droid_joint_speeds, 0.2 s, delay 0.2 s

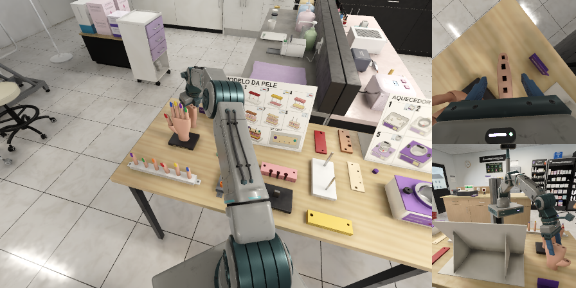R joints 17 64 13 51 -4 47 155, 813 -122 114, 34 7 -94, 24 -97 1, 76. Torso joints 592. Base. Head -25 47. Camera -4 116 762, 61 -29 -74, -42 -91 0

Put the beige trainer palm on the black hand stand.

[0.00, 0.00, 0.00, 0.00, 0.00, 0.00, 0.00, 0.67, 0.000, 0.000, 0.000, 0.00, 0.00, 0.00]
